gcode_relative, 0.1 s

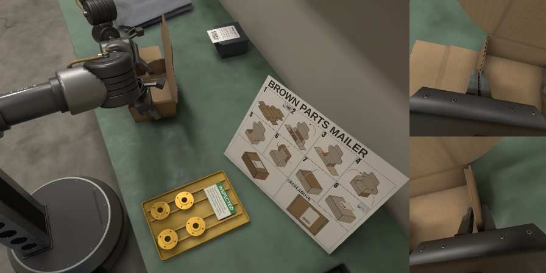R 550 -51 26, 34 -9 -94, -17 -98 3, 20. L 586 152 40, 54 -10 -84, -18 -98 0, 3. Base. Camera 435 -743 899, 22 51 -83, 92 -39 0

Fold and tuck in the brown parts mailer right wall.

T1 G91 G1 X0.2 Y0.3 Z-1.5 A-0.1 B0.0 C0.2 S14.0
T2 G91 G1 X0.0 Y0.0 Z0.0 A0.0 B0.0 C0.0 S0.2
